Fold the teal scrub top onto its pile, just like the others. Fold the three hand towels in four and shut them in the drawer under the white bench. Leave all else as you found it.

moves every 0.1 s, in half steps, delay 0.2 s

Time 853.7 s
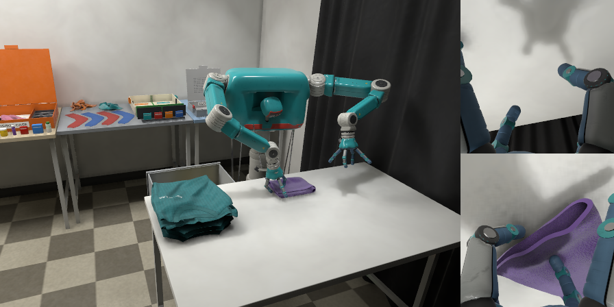C523 R564698617519598508591479537048t500470623i596500608m500531623r405500610e492607610 L651664622511595471564515575069t500541623i596500608m500459623r403500608e695587681

Rt500509496i494500505m500473486r505500504
Rt500502500i495500504m500492500r505500504
Rt500501500i495500503m500496502r504500503
Rt500503501i499500501m500505505r501500500
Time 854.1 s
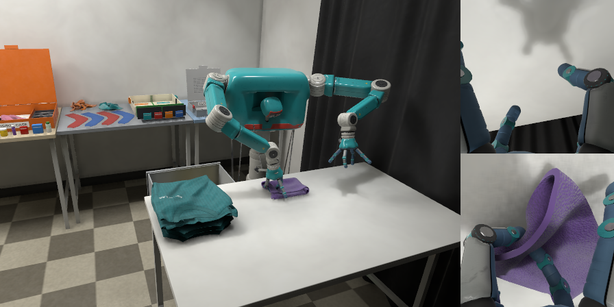C523 R564699617519598508591479537008t500472620i590500614m500494613r411500615e492608611 L651664621511595471564515575069t500541623i596500608m500459623r403500608e695587681

R497502501t500506501i505500496m500521508r496500497
Rt500508501i509500493m500531509r490500492
Rt500484501m500501502r491500492
Rt500501497i502500498m500475493r496500497
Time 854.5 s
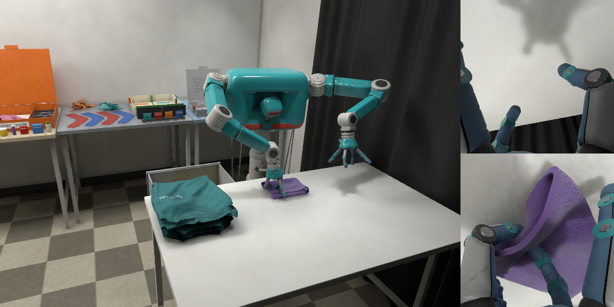C523 R563698617519598507591480537013t500472623i591500613m500498617r413500616e492608610 L651664621511595471564515575069t500541623i596500608m500459623r403500608e695587681

Rt500504496i499500500m500467488r501500501
Rt500510497i501500499m500482494r501500501
Rt500510500i503500497m500512503r499500499
Rt500511501i507500494m500529504r497500497
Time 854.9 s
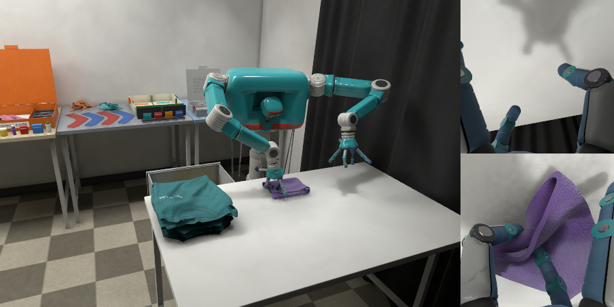C523 R564698617520598508590479537010t500468622i590500614m500491620r407500611e492607610 L651664622511595471564515575069t500541623i596500608m500459623r403500608e695587681

Rt500511500i506500495m500531502r497500497
R501506503t500510499m500530501r497500497
Rt500507499m500526501r498500498
Ri502500498m500521502r498500498
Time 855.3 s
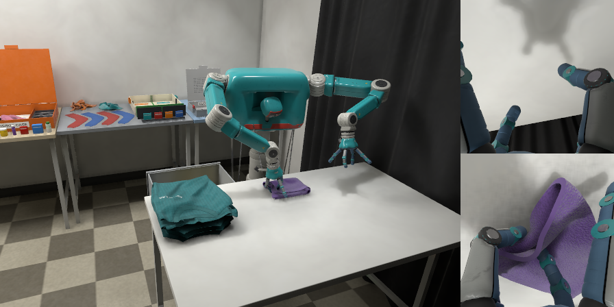C523 R563698617519598508591479537019t500477623i594500611m500509620r407500612e492608611 L651664621511595471564515575069t500541623i596500608m500459623r403500608e695587681

Rt500501500m500511502r496500496
Rt500506497i499500500m500490498r497500497
Rt500514492i498500502m500473491r499500499
Rt500520487i496500503m500464482r502500501
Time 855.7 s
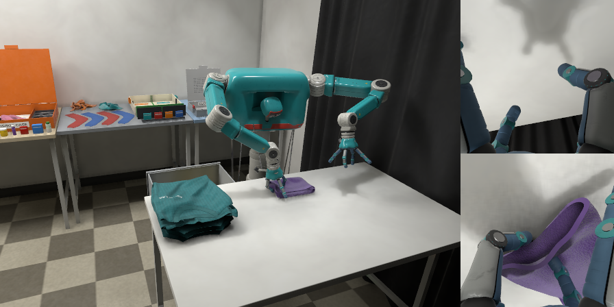C523 R563699617519598508591479537033t500482622i595500610m500529621r408500612e492608611 L651664621511595471564515575069t500541623i596500608m500459623r403500608e695587681

Rt500515490i495500504m500472484r504500503
Rt500512493i495500504m500478487r504500503
Ri495500504
Rm500478487r501500500
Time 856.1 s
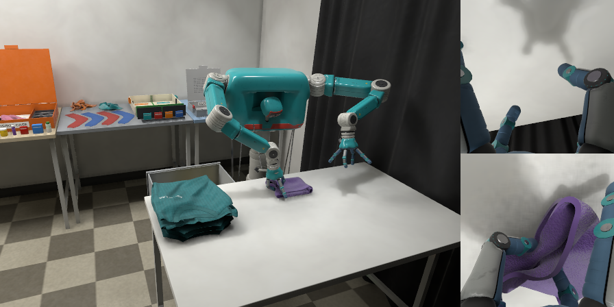C523 R564699617519598508591479537008t500492617i589500614m500513617r414500617e492608611 L651664621511595471564515575069t500541623i596500608m500459623r403500608e695587681

Rt500514492m500477486
Rt500515491i498500501m500476485
Rr498500499
Rt500516490
